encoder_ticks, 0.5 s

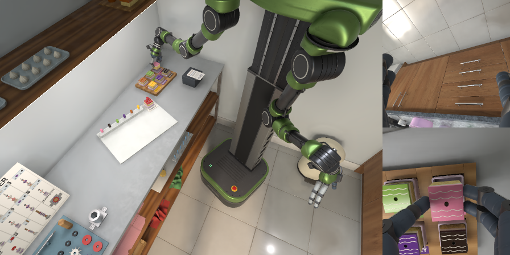R joints 96 35 50 41 -93 62, 104 -826 88, 6 -19 -98, -95 -30 -1, 38, tips 0 -27 145, 12 28 146, -12 27 146. L joints 61 -18 138 -39 -108 -76, 174 520 215, 21 37 -90, -97 16 -16, 126, tips 0 75 145, 12 -74 147, -12 -74 147. Torso joints 714. Base. Camera 773 397 1119, -37 -46 -81, -75 66 -3
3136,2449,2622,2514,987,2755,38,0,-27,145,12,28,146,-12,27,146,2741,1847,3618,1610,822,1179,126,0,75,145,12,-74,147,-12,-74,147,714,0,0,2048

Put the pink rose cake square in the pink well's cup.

3138,2461,2586,2512,1004,2737,23,0,-25,144,12,26,146,-12,25,146,2741,1847,3618,1609,822,1179,126,0,75,145,12,-74,147,-12,-74,147,714,0,0,2048
